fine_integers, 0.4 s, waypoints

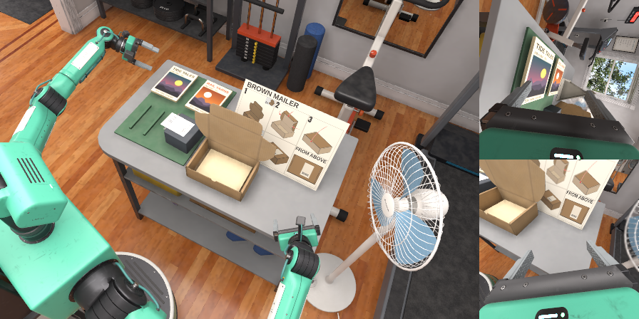R 616 -406 156, 66 51 -55, 72 -64 27, 110. L 786 517 139, 54 -74 -39, 20 -34 92, 110. Base. Camera 107 -532 1192, 45 33 -83, 68 -73 7
61622,-40563,15554,-23255,-12456,-13948,11000,78572,51655,13905,19136,5869,4348,11000,0,0,0

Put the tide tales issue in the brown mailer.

61679,-40612,15498,-23249,-12445,-13945,11000,80690,51426,10847,18199,5953,4188,10999,-5,-3,2
